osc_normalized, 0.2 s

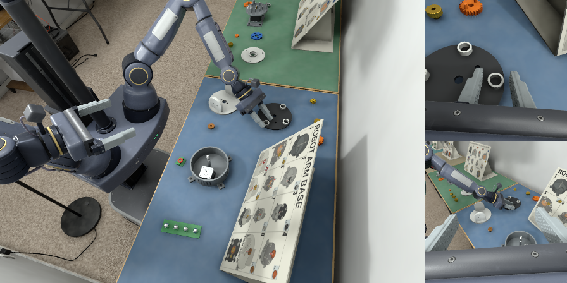R 332 -126 379, 37 88 -28, 92 -39 -1, 110. L 584 262 27, 77 -25 -58, -31 -95 0, 38. Base. Camera 728 -330 813, -31 45 -84, 89 45 -9

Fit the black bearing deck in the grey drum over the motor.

[0.000, 0.000, 0.000, 0.000, 0.000, 0.000, -1.00, 0.000, 0.000, -0.004, 0.000, 0.000, 0.000, 1.00, 0.000, 0.000, 0.000]
